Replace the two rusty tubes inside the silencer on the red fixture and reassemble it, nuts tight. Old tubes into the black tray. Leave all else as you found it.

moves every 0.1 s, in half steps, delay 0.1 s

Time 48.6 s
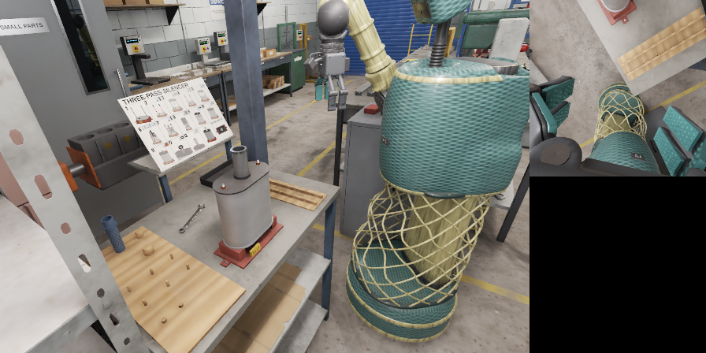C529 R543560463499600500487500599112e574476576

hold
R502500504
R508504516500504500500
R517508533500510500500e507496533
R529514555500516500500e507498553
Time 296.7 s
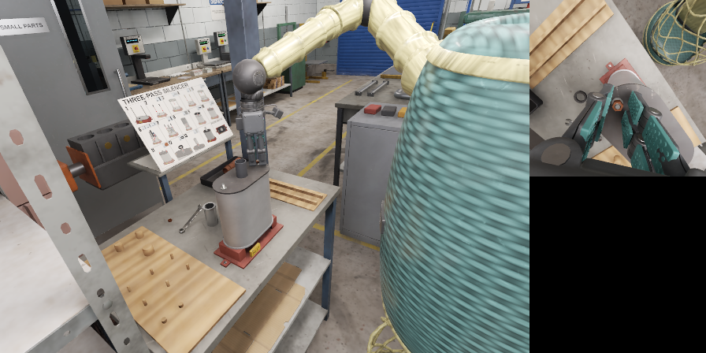C529 R487589440500600500510500400024e581497505

R500498497500458500500
hold
hold
hold
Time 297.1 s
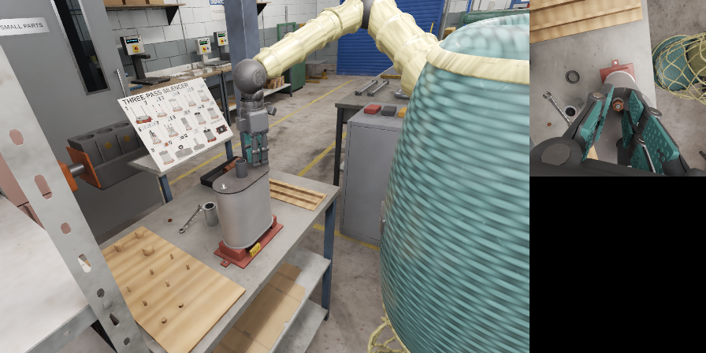C529 R486589440500600500546500411024e581499505

R500500500500506500476
R500500500500518500500e502504501
R501500498500552500500
R500500500500584500500e499488494
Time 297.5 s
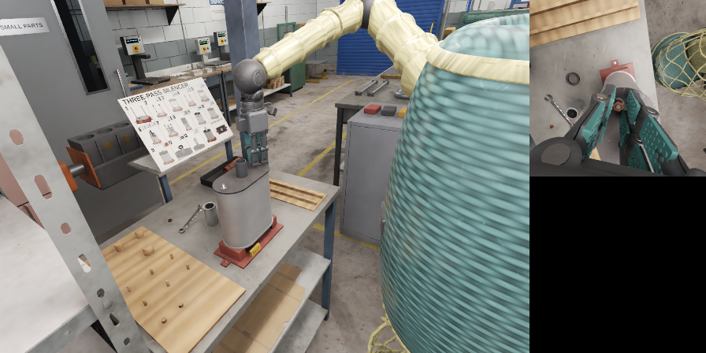C529 R487590440500600500535500406008e581499505

R498498499501598498500
R498498499501602498500e498482493
R500498497502602501500
R501498498502600501500e499482492
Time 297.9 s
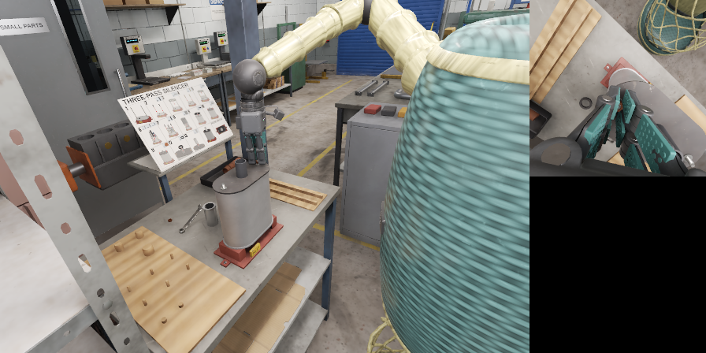C529 R487590440500600500462500408007e581495504

R500498497501600498500
R500498497501602498500e496476489
R500498497500602500500
R500498497500600500500e497476488
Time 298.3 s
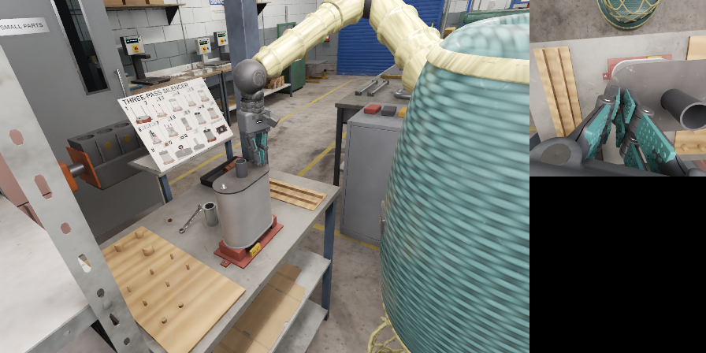C529 R487590440500600500412500452007e580491502

R500498497501600498500
R500498497501602498500e495472486
R500498497500602500500
R500498497500602500500e494468481
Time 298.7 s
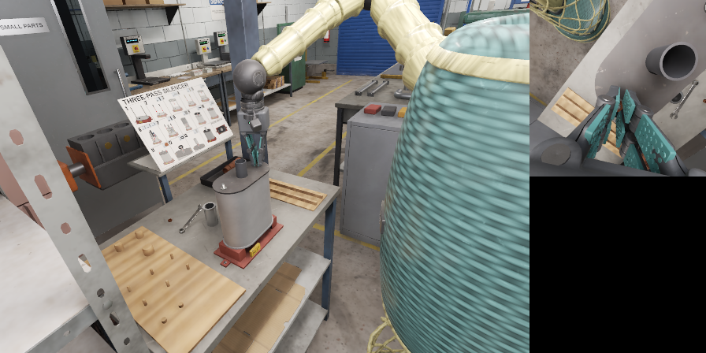C529 R487590440500600500407500537007e580484498

R500498497501602498500e491466478
R500498497501604498500
R498498496500606500500e489460474
R498498496500606500500e491460473
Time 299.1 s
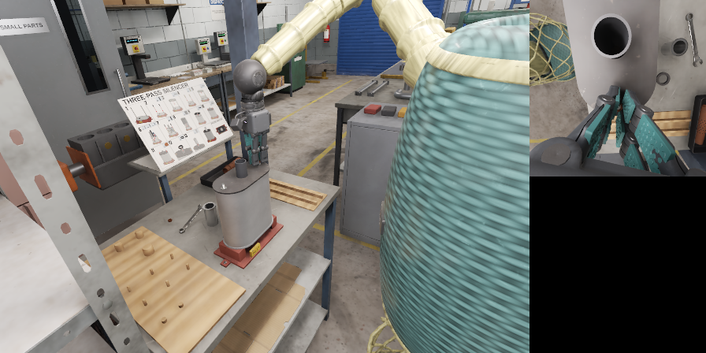C529 R487590440500600500461500592007e578476493

R498498496501606498500e489458469
R498498496501606498500
R498498496500606500500e486450459
R498498496500608500500e483448457
